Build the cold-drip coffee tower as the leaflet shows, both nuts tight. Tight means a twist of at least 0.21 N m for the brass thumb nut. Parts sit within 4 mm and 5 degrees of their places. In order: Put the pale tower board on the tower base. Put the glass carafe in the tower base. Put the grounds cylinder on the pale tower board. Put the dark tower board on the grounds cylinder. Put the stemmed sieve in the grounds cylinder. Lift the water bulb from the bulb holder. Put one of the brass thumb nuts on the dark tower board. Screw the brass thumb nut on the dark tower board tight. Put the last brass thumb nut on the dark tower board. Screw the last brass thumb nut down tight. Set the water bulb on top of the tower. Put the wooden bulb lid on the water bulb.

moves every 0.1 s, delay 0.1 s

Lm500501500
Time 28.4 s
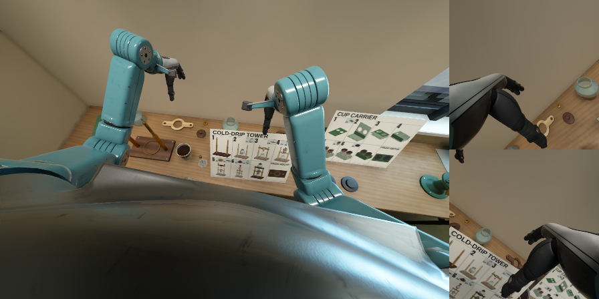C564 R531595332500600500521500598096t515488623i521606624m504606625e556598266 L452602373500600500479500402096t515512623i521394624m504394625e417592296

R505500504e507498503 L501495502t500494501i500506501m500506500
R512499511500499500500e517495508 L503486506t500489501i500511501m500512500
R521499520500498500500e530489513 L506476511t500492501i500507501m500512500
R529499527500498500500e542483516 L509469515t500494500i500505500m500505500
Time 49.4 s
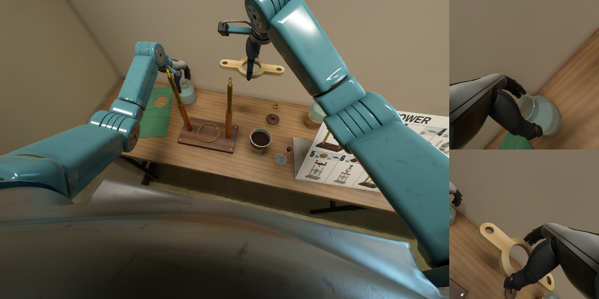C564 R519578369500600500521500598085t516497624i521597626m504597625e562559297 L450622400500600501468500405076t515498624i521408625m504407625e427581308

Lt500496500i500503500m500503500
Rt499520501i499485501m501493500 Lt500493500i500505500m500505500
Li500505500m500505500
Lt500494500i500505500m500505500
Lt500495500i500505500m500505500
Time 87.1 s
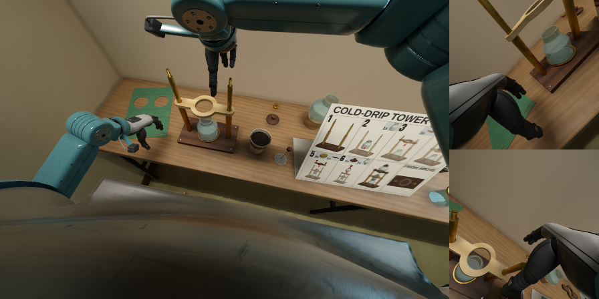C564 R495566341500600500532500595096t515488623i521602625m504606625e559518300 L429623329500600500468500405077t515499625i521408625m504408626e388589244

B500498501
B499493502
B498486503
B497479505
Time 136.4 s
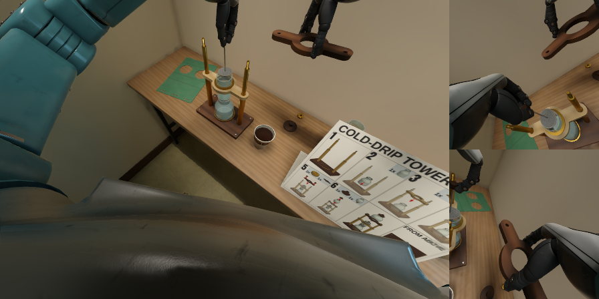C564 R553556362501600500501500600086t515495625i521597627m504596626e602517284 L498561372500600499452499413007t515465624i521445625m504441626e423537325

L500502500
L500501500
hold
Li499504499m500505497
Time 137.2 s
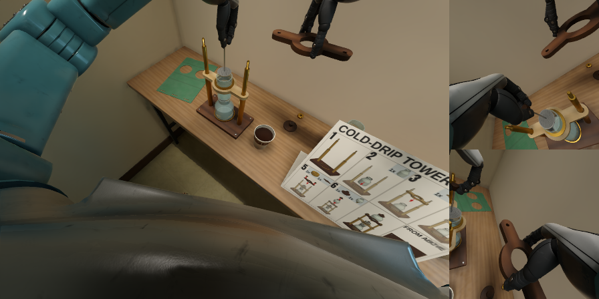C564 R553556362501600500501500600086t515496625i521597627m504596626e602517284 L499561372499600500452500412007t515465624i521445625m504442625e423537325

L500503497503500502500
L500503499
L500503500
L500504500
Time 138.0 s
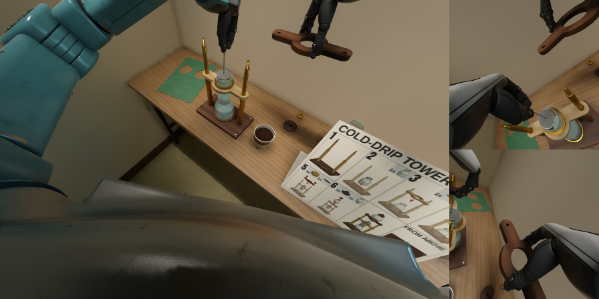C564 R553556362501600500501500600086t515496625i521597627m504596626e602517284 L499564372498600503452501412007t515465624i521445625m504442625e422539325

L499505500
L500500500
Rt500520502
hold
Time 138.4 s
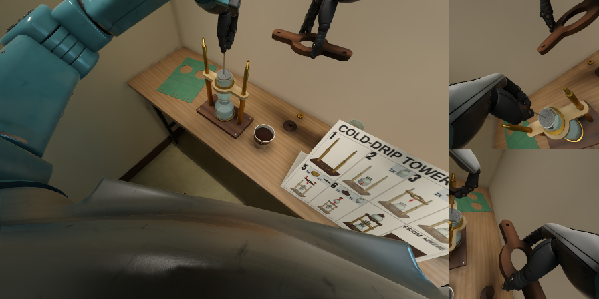C564 R553556362501600500501500600086t515496625i521598627m504596626e602517284 L499564372497600503452501412007t515465624i521445625m504442624e423539325

hold
hold
hold
L500496500
L500493500
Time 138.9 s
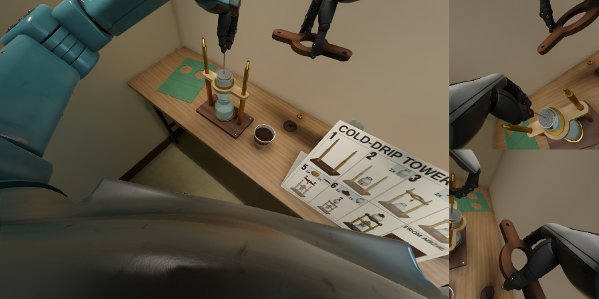C564 R553556362501600500501500600086t515496625i521598627m504596626e602517284 L499564372497600503452501412007t515465624i521445625m504442624e423539325

L500491500
L500493500
L500496500
hold
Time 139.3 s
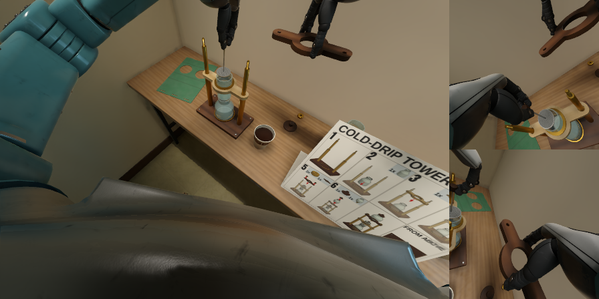C564 R553556362501600500501500600086t515496625i521598627m504596626e602517284 L499561372497600503452501412007t515465624i521445625m504442625e423537325

hold
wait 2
L500501499499500499500
L500502498499500497500
Rt499519501i500495501m501492500 L500503498499500497500
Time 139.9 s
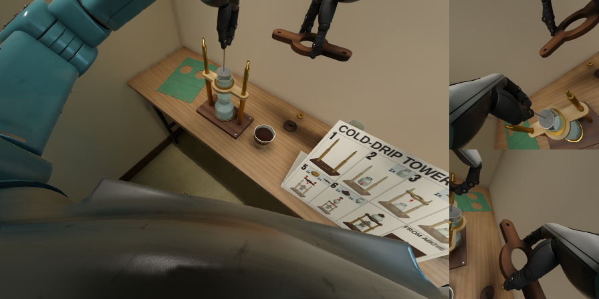C564 R553556362501600500501500600086t515496625i521598627m504596626e602517284 L499562371499600502452501412007t515465624i521445625m504442625e422538325

L499503499
L500503499
L500504500
L500505500
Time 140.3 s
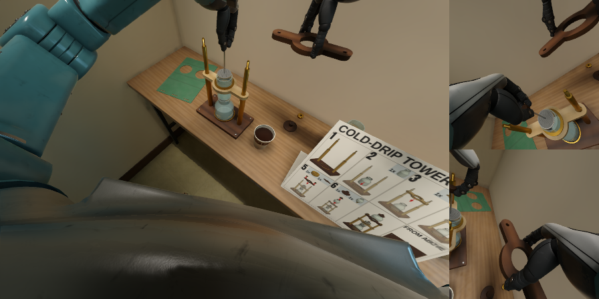C564 R553556362501600500501500600086t514496624i521598627m504596626e602517284 L499563371501600501452502412007t515465624i521445625m504442625e422539325

L500505500
L500505500
L500505500
L500504500
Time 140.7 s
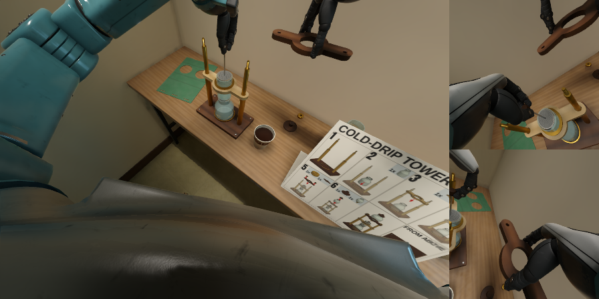C564 R553556362501600500501500600086t514496624i521598627m504596626e602517284 L499565371500600501452501412007t515465624i521445625m504442625e421540325

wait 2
Rt501519502m500492500
hold
L500501500
L500507500
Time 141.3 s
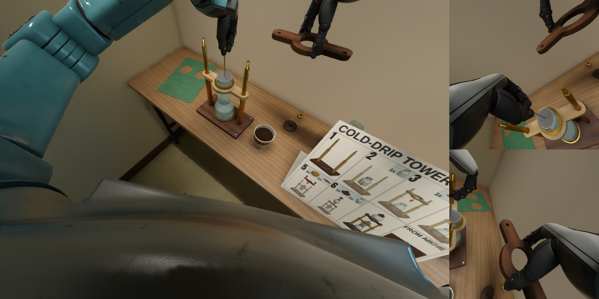C564 R553556362501600500501500600086t514496625i521598627m504596626e602517284 L499566371500600501452501412007t515465624i521445625m504442625e421541325

L500515500
L500523500
L500528500
L500528499
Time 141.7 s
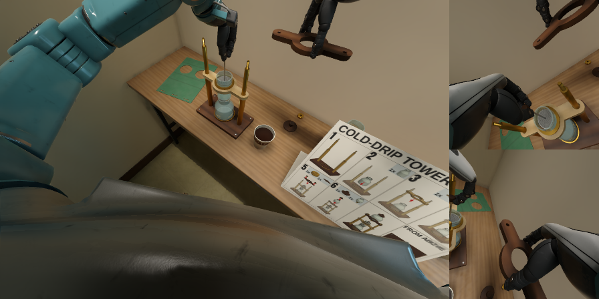C564 R553556362501600500501500600086t514496625i521598627m504596626e602517284 L499573371500600501452501413007t515465624i521445625m504442625e420545324

L500524499
L500519500
L500514500
L500510500
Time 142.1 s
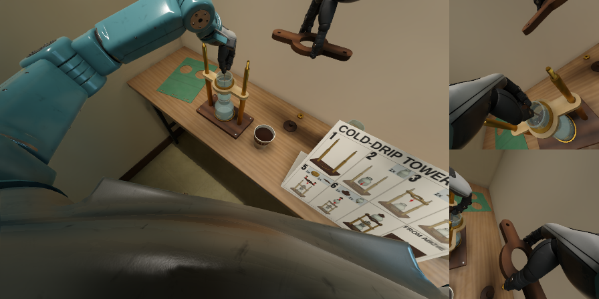C564 R553556362501600500501500600086t514496625i521598627m504596626e602517284 L499583371500600501452501412007t515465624i521445625m504442625e420550323

L500508499
L500506500
L500504500t499490497
hold
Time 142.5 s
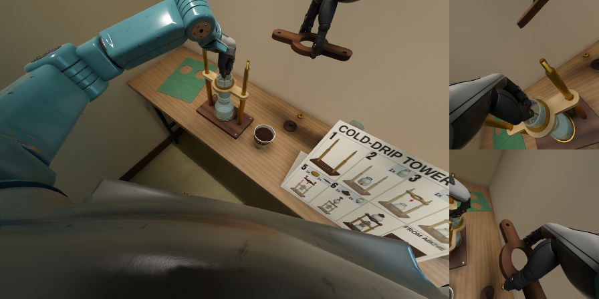C564 R553556362501600500501500600086t514496625i521598627m504596626e602517284 L499586371500600501452501412007t515465624i521445625m504442625e419551322

Rt502519502
hold
hold
Lt500495499i500502499m500502499
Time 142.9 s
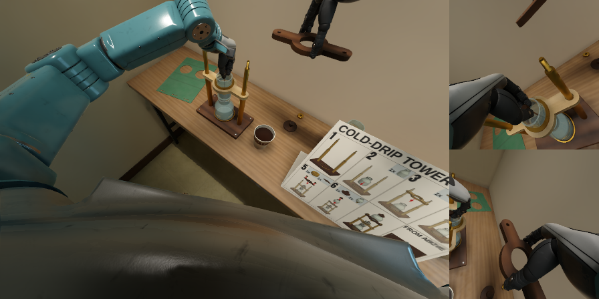C564 R553556362501600500501500600086t516496625i521598627m504596626e602517284 L499586371500600501452501412007t515465624i521445625m504441625e419551322

Lt501500500i500501500m500501500
Lt500501500i500499500m500499500
Lt500502500i500498500m500498500
Lt500502500i500497500m500498500
Lt500503500i500497500m500497500
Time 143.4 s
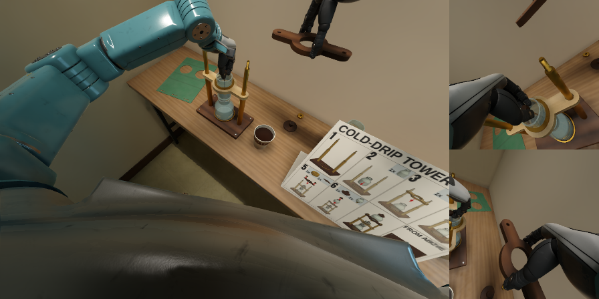C564 R553556362501600500501500600086t516496625i521598627m504596626e602517284 L499586371500600501452501412012t515468624i521443625m504439625e419551322

Rt499519502 Lt500508500i500489500m500492500
Lt500513500i500484500m500487500
Lt500516500i500481500m500484500
Lt500518500i500481500m500483500
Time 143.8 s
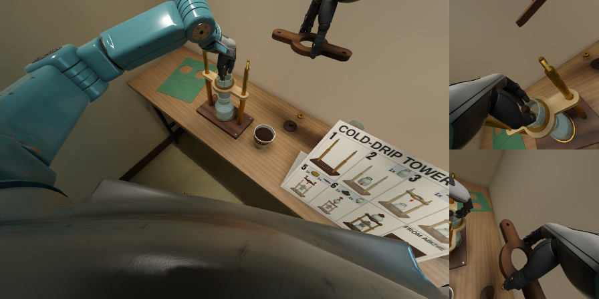C564 R553556362501600500501500600086t515496625i521598627m504596626e602517284 L499586371500600501452501412038t515480625i521427625m504426625e419551322

Lt500520499i500482500m500482500
Lt500515500i500485500m500485500
Lm500491500
Lm500497500
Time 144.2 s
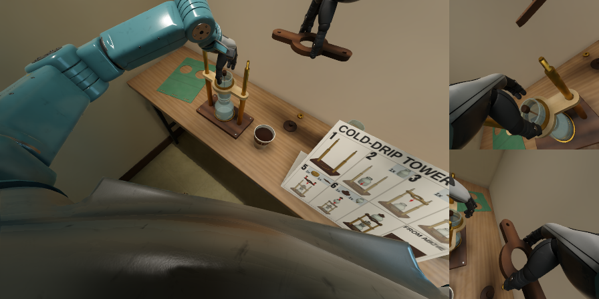C564 R553556362501600500501500600086t515496625i521598627m504596626e602517284 L499586371500600501452501412077t515499624i521408625m504407625e419551322

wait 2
L500497500
L500491500e499492502
R495499501 L500484499
R485497504 L499478497
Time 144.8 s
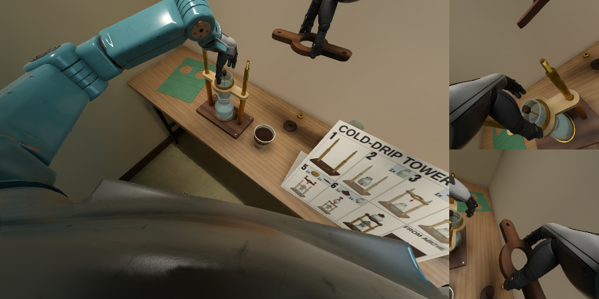C564 R553556362501600500501500600086t515496625i521598627m504596626e602517284 L499583371500600502452502412079t515500625i521407625m504407625e419549323

R472495507500501500500 L495475487
R462494509500502500500 L491477472499500500500
R454494510500502500500 L491484458
R450495511501502500500e459492519 L494493449
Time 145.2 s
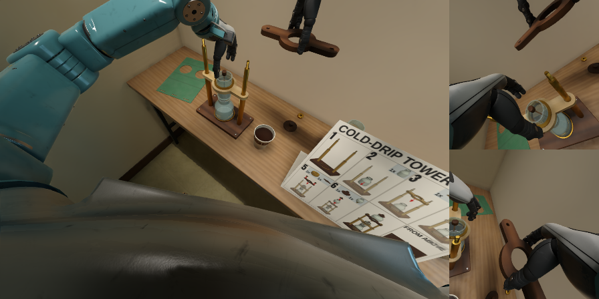C564 R541554365500600500503500600086t515496625i521598627m504596626e590515291 L496574363501600501452501413079t515500625i521407625m504407625e415546322

R449497511501502500500e455492517 L501503445
R448499510500502500500e452495515 L510510446
R448502508500502500500 L516511452498500501500
R448506507501503500500 L515511461
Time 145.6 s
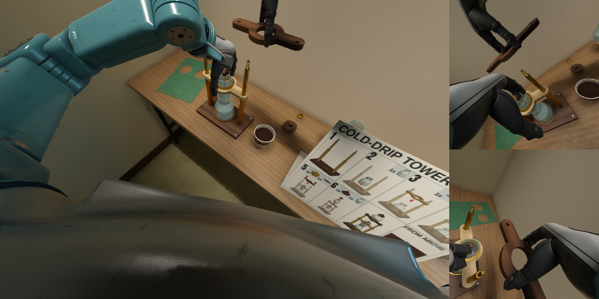C564 R519553370500600500506500600086t515496625i521598627m504596626e570514298 L498576341501600501452501412079t515500625i521407625m504407625e416549322

R454508506 L511507471
R463509503501502501500 L507503478
R474510501 L505501484
R483511500500501500500 L503501490
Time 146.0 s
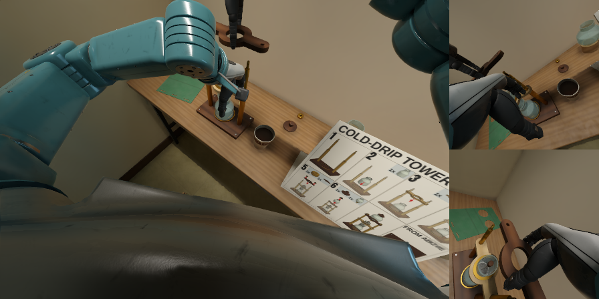C564 R501556372500600500509500600086t515496625i521598627m504596626e554516300 L502578329500600500452500412079t515500625i521407625m504407625e422550323

R490510500 L501501495
R495507499 L500500498
R498505499 L500500499
hold
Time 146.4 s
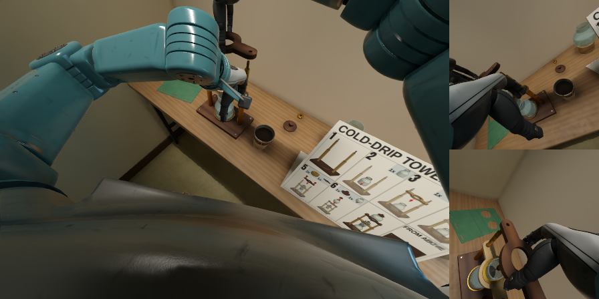C564 R497560372500600500510500600086t515496625i521598627m504596626e552518300 L502578327500600500452500412079t515500625i521407625m504407625e422551323

R499501500
L500500500
hold
hold
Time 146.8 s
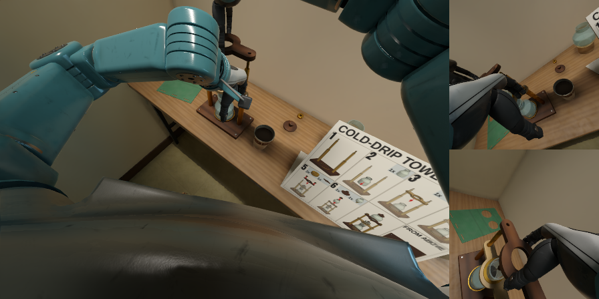C564 R497561372500600500510500600086t515496625i521598627m504596626e551518300 L502578327500600500452500412079t515500625i521407625m504407625e422551323

hold
R500501500501500502500
R500503500502500503500
R500503500
R500503500
R500503500
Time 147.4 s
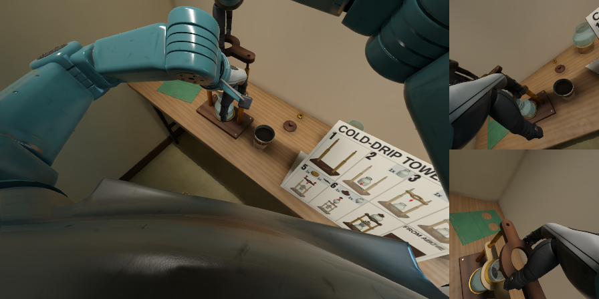C564 R497562372497600502510498599086t515496625i521598627m504596626e553519301 L502578327500600500452500412079t515500625i521407625m504407625e422551323

R500504500e500499500
R500505500e500499500 Le499497501
R500505500
R500505500
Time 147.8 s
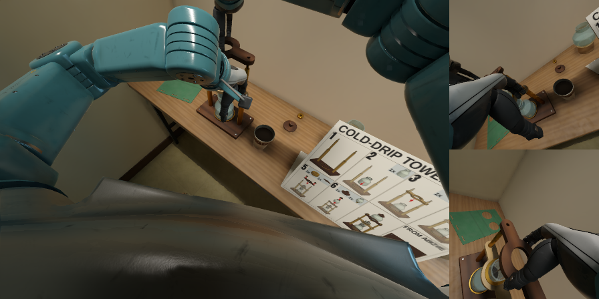C564 R497563372498600502510498599086t515496625i521598627m504596626e553519301 L502578327500600500452499412079t515500625i521407625m504407625e422550323

R500505500
R500506500
R500506500
R500505500
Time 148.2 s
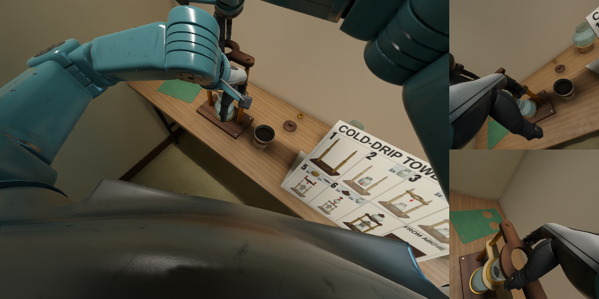C564 R497566372498600502510498600086t515496625i521598627m504597626e554520301 L502578327500600500452500412079t515500625i521407625m504407625e422550323

R500505500
R500506500
R500505500
R500503500
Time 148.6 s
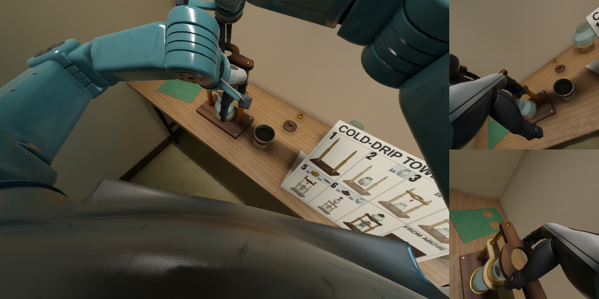C564 R497568372498600502510498600086t515496625i521598627m504597626e554521301 L502578327500600500452500412079t515500625i521407625m504407625e422550323

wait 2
Rt500514502i499496501m501494500
Rt500505501i500499500m500498500
Rt500499500i500501500m500501500
Rt500499500i500501500m500501500
Rt500499500m500502500
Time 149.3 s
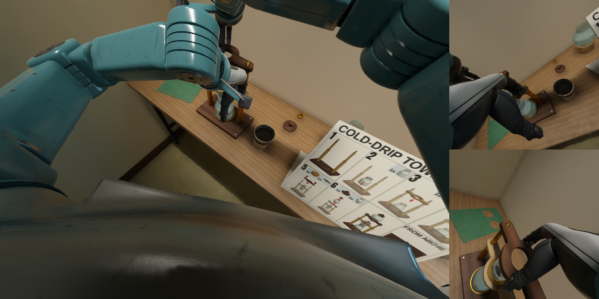C564 R497569372498600502510498599090t515494625i521599626m504598626e554522301 L502578327500600500452500412079t515500625i521407625m504407625e422550323

Rt500499500i500501500m500503500
Rt500496499i500502500m500506500
Rt500495499i500503499m500507500
Ri500504499
Ri500504499
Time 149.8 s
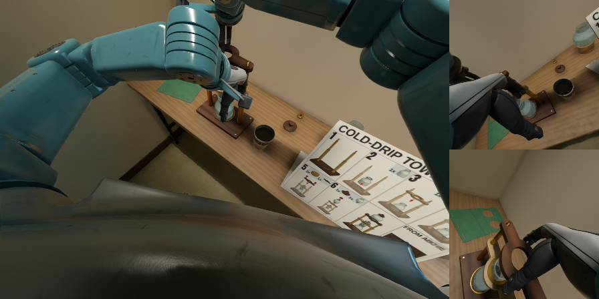C564 R497569372498600502510498600096t515489623i521604625m504606626e554522301 L502578327500600500452500412079t515500625i521407625m504407625e422550323

Ri500503499
hold
Rt501499500
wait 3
R500499500
R500494500
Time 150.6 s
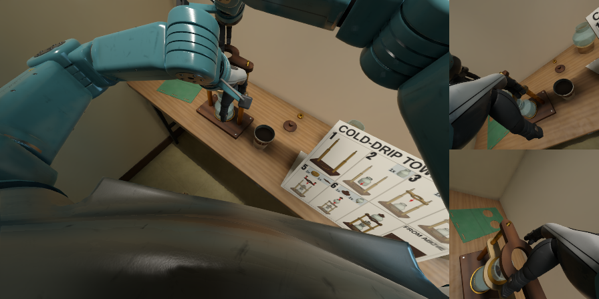C564 R497569372498600502510498600096t515488623i522606624m504606626e554522301 L502578327500600500452500412079t515500625i521407625m504407625e422550323

R500488500
R503483499500498500500
R508480496500497500500
R521481492500494500500
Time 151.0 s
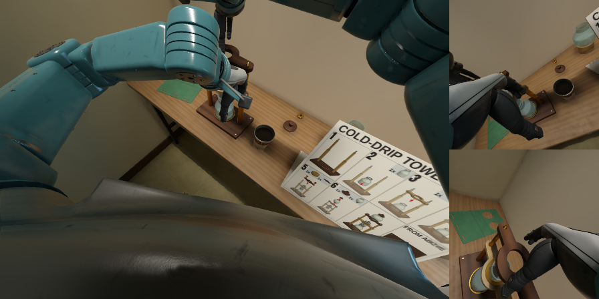C564 R498562371498600502508498600096t515488623i522606624m504606626e556519300 L502578327500600500452500412079t515500625i521407625m504407625e422550323

R534484488499491499500e544490494
R545492486499489499500e553492491
R549500487499488499500
R550509491499487499500
